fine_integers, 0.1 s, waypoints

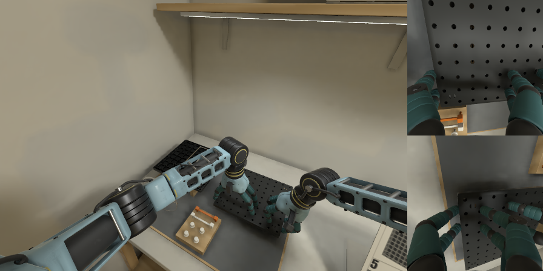R 557 -51 914, 10 28 -96, 15 94 29, 33, tips 19 -33 131, 19 16 128, -19 16 128, -19 -33 131. L 579 82 913, 3 -13 -99, -17 -98 13, 112, tips 19 64 131, 19 -72 127, -19 -73 127, -19 64 131. Base. Head 21 34. Camera 138 32 1484, 77 30 -57, 36 -93 0
55735,-5126,91434,2540,30209,4423,3281,1858,-3312,13066,1857,1590,12783,-1857,1617,12790,-1857,-3307,13081,57945,8205,91270,30003,-2603,555,11170,1857,6399,13102,1857,-7215,12750,-1857,-7255,12737,-1857,6412,13072,0,0,0,3695,5994

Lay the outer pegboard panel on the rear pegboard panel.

55835,-4522,96278,2532,30221,4563,3917,1858,-2946,13091,1857,2629,13073,-1857,2623,13051,-1857,-2851,13114,57836,7495,96089,29945,-2676,644,9840,1857,6450,13095,1857,-4484,13576,-1857,-4321,13555,-1857,6405,13078,31,71,1,3534,6054
